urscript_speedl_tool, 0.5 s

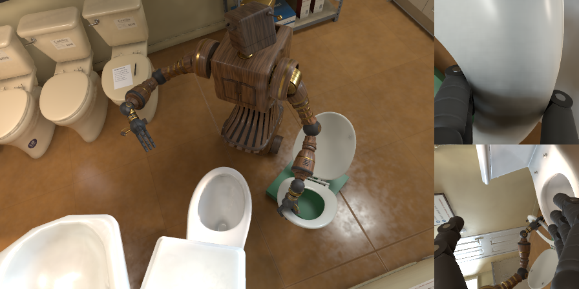R -513 1283 750, 52 22 -83, -14 97 17, 116, tips 0 -68 145, 23 66 147, 0 65 147, -23 66 147. L 193 1745 479, -29 86 -43, -92 -37 -14, 3, tips 0 12 140, 23 -7 144, 0 -8 144, -23 -13 144. Camera 2027, -10 87 49, 99 12 0

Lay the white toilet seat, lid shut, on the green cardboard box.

speedl(in_tool([0.000, 0.000, 0.000, 0.00, 0.00, 0.00]), a=5) # right
rq_move(21) # right
set_thumb([0.000, 0.000, 0.000]) # right
set_index([0.000, 0.000, 0.000]) # right
set_middle([0.000, 0.000, 0.000]) # right
set_ring([0.000, 0.000, 0.000]) # right
speedl(in_tool([-0.053, 0.006, 0.012, -0.01, -0.08, 0.09]), a=5) # left
rq_move(255) # left
set_thumb([0.000, 0.000, 0.000]) # left
set_index([0.000, 0.000, 0.000]) # left
set_middle([0.000, 0.000, 0.000]) # left
set_ring([0.000, 0.000, 0.000]) # left
